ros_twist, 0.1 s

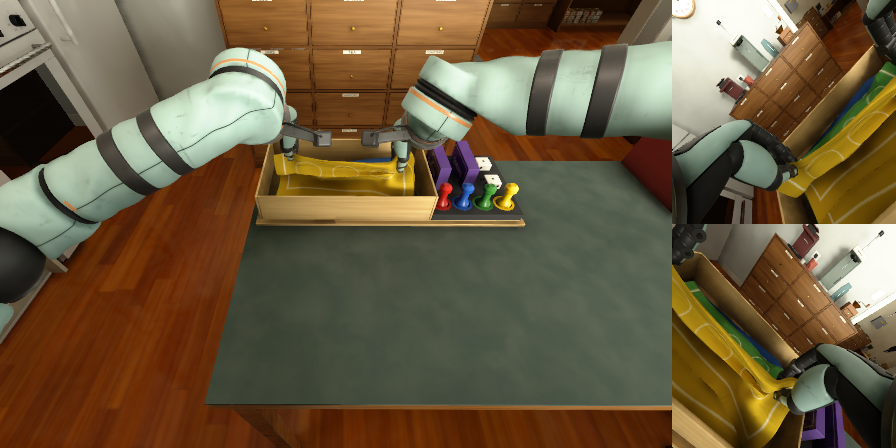R 688 -105 74, 5 0 -100, 100 -3 5, 0, tips 10 38 102, 17 44 104, 3 48 105. L 696 77 95, 18 0 -98, -98 2 -18, 0, tips 13 -36 103, 18 -44 105, 4 -44 104. Base. Head 0 28. Camera 268 0 401, 66 0 -75, 0 -100 0

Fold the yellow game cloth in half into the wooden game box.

right_twist: {linear: {x: -0.004, y: 0.001, z: 0.031}, angular: {x: 0.00, y: 0.00, z: 0.00}}
right_gripper: {position: 0.000}
right_thumb: {thumb_x: 0.000, thumb_y: 0.000, thumb_z: 0.000}
right_index: {index_x: 0.000, index_y: 0.000, index_z: 0.000}
right_middle: {middle_x: 0.000, middle_y: 0.000, middle_z: 0.000}
left_twist: {linear: {x: -0.015, y: -0.001, z: 0.026}, angular: {x: 0.00, y: 0.09, z: 0.00}}
left_gripper: {position: 0.000}
left_thumb: {thumb_x: 0.000, thumb_y: 0.000, thumb_z: 0.000}
left_index: {index_x: 0.000, index_y: 0.000, index_z: 0.000}
left_middle: {middle_x: 0.000, middle_y: 0.000, middle_z: 0.000}
cmd_vel: {linear: {x: 0.000, y: 0.000}, angular: {z: 0.00}}
head: {pan: 0.00, tilt: 0.00}
